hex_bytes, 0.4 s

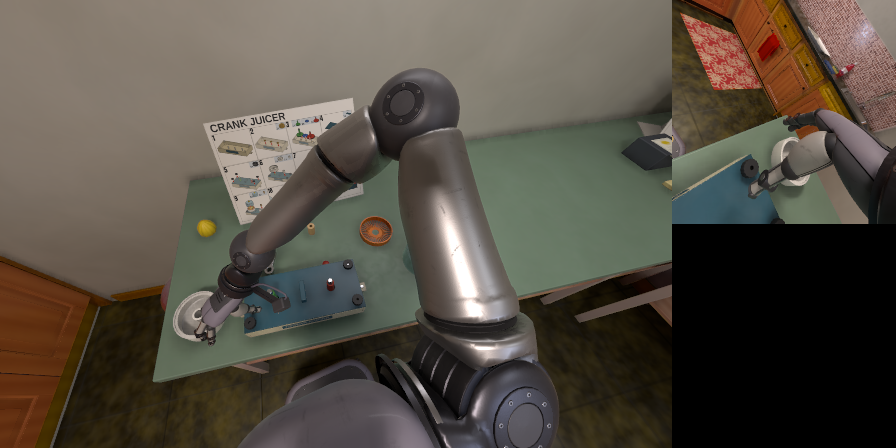R -206 513 114, -1 100 -3, -82 -2 -58, 81, tips 13 -11 103, 20 89 104, 5 90 105, -8 34 55. Base. Head -22 55. Camera 631, 0 82 57, 100 0 0

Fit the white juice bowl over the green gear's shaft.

6CB9E27A37F57FF627000800800800800800800800800800800800800800800800800800
